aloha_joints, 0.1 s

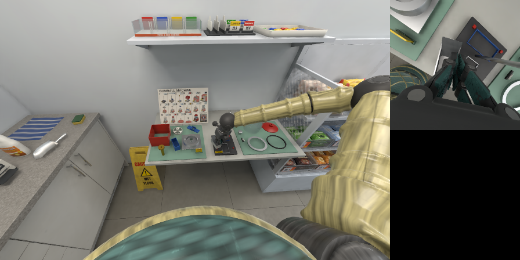R joints 116 58 41 123 70 55 59, 653 -316 109, 27 -2 -96, 16 -99 7, 2. Torso joints 776. Base. Head -14 44. Camera 130 -21 768, 70 -17 -70, -24 -97 0
[2.022, 1.017, 0.721, 2.141, 1.227, 0.965, 1.026, 0.02, 0.776, 0.000, 0.000, 0.000, -0.242, 0.768]

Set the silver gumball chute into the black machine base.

[2.014, 1.142, 0.711, 2.166, 1.117, 0.980, 1.225, 0.00, 0.774, 0.000, 0.000, 0.000, -0.242, 0.768]
